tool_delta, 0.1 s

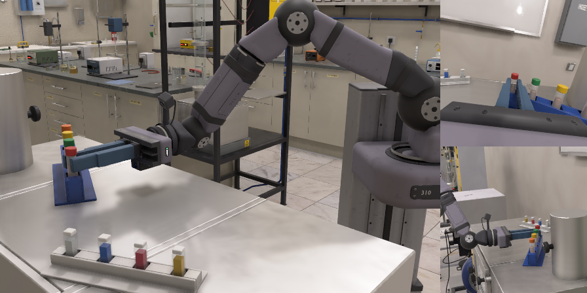R -253 261 758, -73 1 -68, -68 0 73, 16. Camera 327, 0 29 96, 100 0 0

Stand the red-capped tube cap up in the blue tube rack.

R500500500500500500514
